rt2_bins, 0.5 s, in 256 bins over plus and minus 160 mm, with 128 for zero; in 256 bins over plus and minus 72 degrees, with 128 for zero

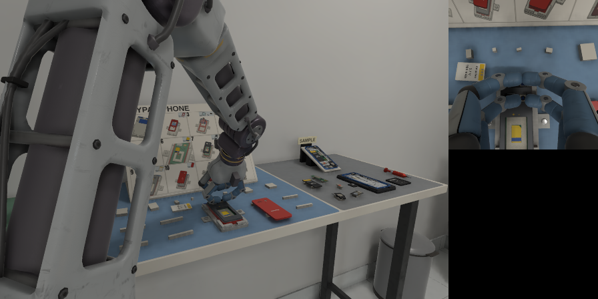R 903 112 33, 37 38 -85, 73 -68 1, 0, tips 18 -8 130, 18 5 130, -18 10 131, -18 -11 131. Base. Camera 279 -164 323, 90 37 -23, 38 -92 0

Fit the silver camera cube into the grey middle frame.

0 128 128 128 128 128 128 229 128 122 129 128 137 129 128 136 129 128 121 130 128 128 128
